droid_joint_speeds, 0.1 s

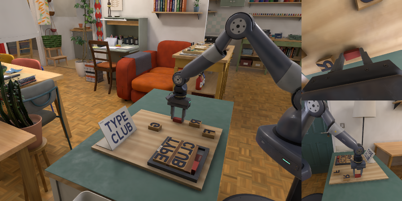R joints 43 55 77 0 47 -92, 434 -350 40, 0 0 -100, 76 -65 0, 49. Torso joints 506. Base. Camera 781 550 540, -20 -90 -39, -98 21 2

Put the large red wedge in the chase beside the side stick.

[-0.03, -0.16, 0.06, 0.00, 0.10, -0.06, 0.65, 0.000, 0.000, 0.000, 0.00]
